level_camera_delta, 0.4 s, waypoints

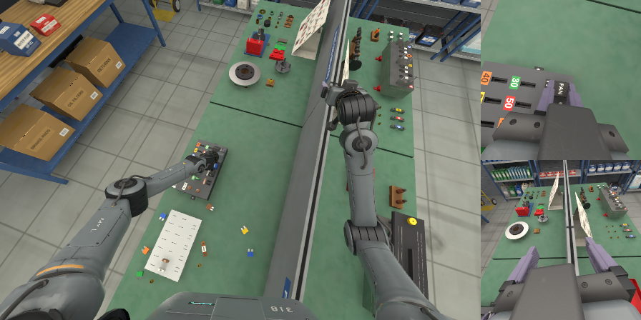R 343 461 450, 23 49 84, 97 -9 -22, 94. L -115 903 410, 20 76 61, 95 0 -32, 27. Base. Camera 973, 0 93 36, 100 0 0

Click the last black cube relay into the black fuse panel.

R500500500 L500499499500500500515 B500500500
